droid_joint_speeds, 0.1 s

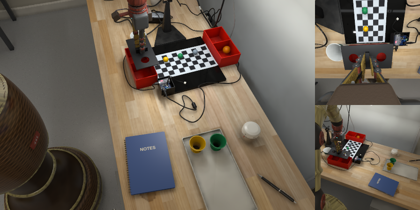R joints -40 32 30 77 0 41 17, 525 416 136, 0 0 -100, 39 -92 0, 13. Torso joints 262. Base. Camera 665 -321 836, -6 55 -83, 100 9 -1

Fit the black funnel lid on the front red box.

[0.01, -0.02, 0.06, 0.06, 0.00, -0.10, -0.01, 1.00, 0.000, 0.000, 0.000, 0.00]
